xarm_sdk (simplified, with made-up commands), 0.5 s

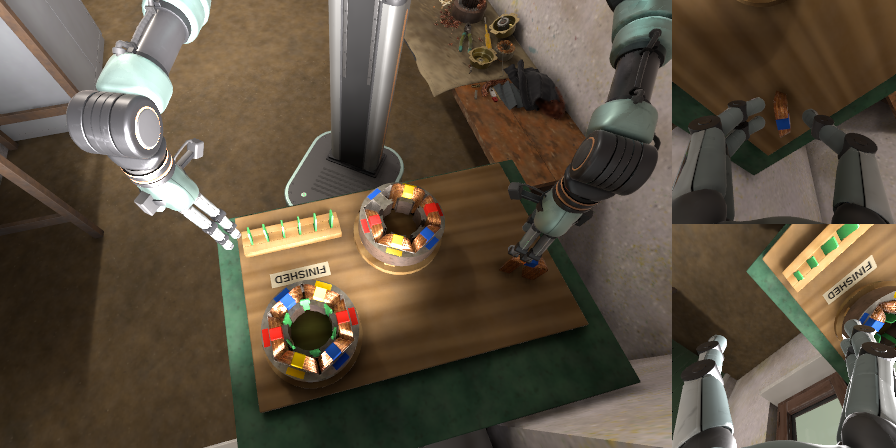R 626 -19 220, 0 0 -100, 0 100 0, 126, tips 0 -75 146, 12 74 147, -12 74 147. L 372 525 145, 1 0 -100, -100 9 -1, 42, tips 0 30 146, 12 -29 147, -12 -29 147. Base. Camera 775 319 756, -41 -19 -89, -42 91 0
right.set_servo_cartesian([625.8, -19.3, 220.0, -179.9, -0.1, 180.0])
right.set_gripper_position(850)
right.move_thumb(0.0, -74.9, 145.6)
right.move_index(11.5, 73.7, 146.7)
right.move_middle(-11.5, 73.7, 146.7)
left.set_servo_cartesian([371.9, 525.4, 145.1, -179.6, -0.1, -95.1])
left.set_gripper_position(280)
left.move_thumb(0.0, 29.5, 145.8)
left.move_index(11.5, -28.9, 146.6)
left.move_middle(-11.5, -29.3, 146.9)
base.move(0.0, 0.0, 0.0)

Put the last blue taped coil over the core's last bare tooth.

right.set_servo_cartesian([625.8, -19.3, 220.0, -179.8, -0.1, 180.0])
right.move_index(11.5, 73.6, 146.8)
right.move_middle(-11.5, 73.6, 146.8)
left.set_servo_cartesian([374.5, 567.8, 119.7, -180.0, -0.1, -83.6])
left.set_gripper_position(282)
left.move_thumb(0.0, 29.7, 145.8)
left.move_index(11.5, -29.0, 146.5)
left.move_middle(-11.5, -29.4, 146.8)
base.move(0.0, 0.1, 0.0)
